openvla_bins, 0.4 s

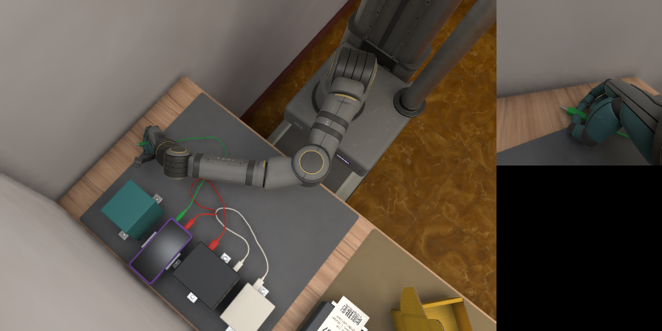R -286 -57 1230, -54 27 79, -5 -95 29, 0, tips 15 31 90, 15 48 92, 6 36 55. Base. Camera 1158, 1 -30 -96

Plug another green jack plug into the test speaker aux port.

130 126 112 128 127 123 0 128 128 128 128 128 128 128 129 128 128 128 128
